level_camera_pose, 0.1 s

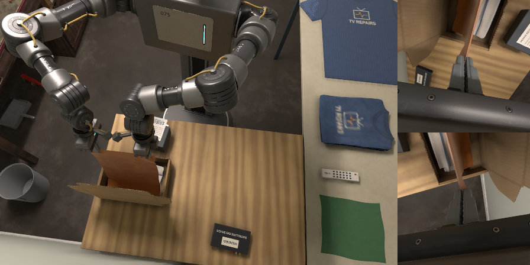R -372 977 342, -1 98 -18, -11 -18 -98, 2. L -181 976 320, -2 98 -19, 12 19 97, 2. Base. Camera 1295, 1 92 39, 100 -1 0
R407744336499598482489482402002 L455744330498598481512519597002 B500500500

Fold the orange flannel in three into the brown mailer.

R406738330498598483489483402000 L454738324498598482512518598002
